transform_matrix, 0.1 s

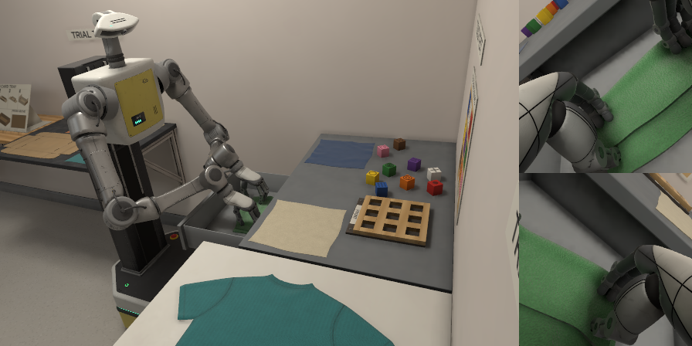R 574 -76 673, 2 0 -100, 100 9 2, 32, tips 15 26 134, 25 75 135, 7 75 135, -11 75 131. L 527 85 670, 5 0 -100, -100 -6 -5, 37, tips 14 -23 134, 25 -76 135, 7 -76 135, -11 -77 131. Base. Camera 1200 -1124 1528, -41 78 -47, 91 41 -11
right matrix: -0.094 0.995 0.017 0.574 0.996 0.094 -0.001 -0.076 -0.002 0.017 -1.000 0.673; gripper: 0.032; thumb: 0.015 0.026 0.134; index: 0.025 0.075 0.135; middle: 0.007 0.075 0.135; ring: -0.011 0.075 0.131
left matrix: 0.057 -0.997 0.051 0.527 -0.998 -0.057 0.000 0.085 0.003 -0.051 -0.999 0.670; gripper: 0.037; thumb: 0.014 -0.023 0.134; index: 0.025 -0.076 0.135; middle: 0.007 -0.076 0.135; ring: -0.011 -0.077 0.131
base: 0.000 0.000 0.000

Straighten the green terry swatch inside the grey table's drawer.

right matrix: -0.094 0.995 0.016 0.575 0.996 0.094 0.000 -0.076 -0.002 0.016 -1.000 0.672; gripper: 0.033; thumb: 0.015 0.026 0.135; index: 0.024 0.075 0.135; middle: 0.007 0.076 0.136
left matrix: 0.057 -0.997 0.049 0.531 -0.998 -0.057 0.000 0.085 0.003 -0.049 -0.999 0.669; gripper: 0.030; thumb: 0.015 -0.026 0.134; index: 0.025 -0.071 0.135; middle: 0.007 -0.071 0.135; ring: -0.011 -0.072 0.131
